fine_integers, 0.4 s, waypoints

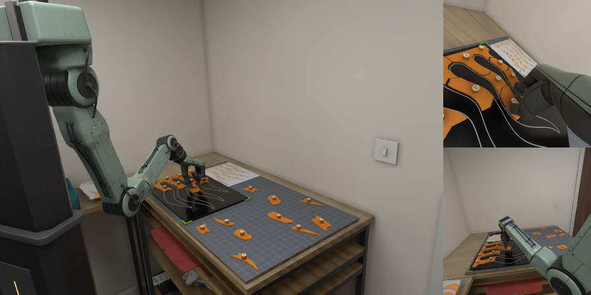R 647 -19 51, 3 -1 -100, 90 -43 3, 9, tips 20 36 149, 21 76 150, 8 52 88, -13 48 78. Base. Camera -531 -688 628, 88 38 -29, 38 -92 -7
64683,-1946,5083,26444,16602,293,867,1974,3647,14874,2110,7629,15036,834,5218,8822,-1318,4843,7840,0,0,0

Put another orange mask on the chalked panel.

64414,-3031,6782,26683,16182,349,1359,1979,3289,14874,2011,7989,15037,830,5258,8822,-1319,4861,7924,9,0,1
